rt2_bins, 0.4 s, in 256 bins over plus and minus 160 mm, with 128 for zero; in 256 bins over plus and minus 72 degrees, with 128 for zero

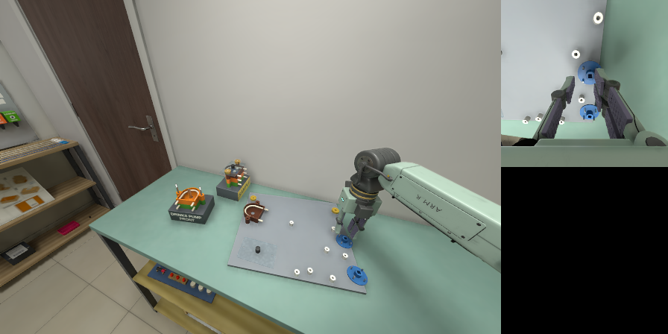R 682 -116 868, 0 1 -100, 22 -98 -1, 32. Base. Camera 240 33 1315, 79 32 -52, 37 -93 0

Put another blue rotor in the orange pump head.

0 129 119 122 128 128 125 188 128 128 128
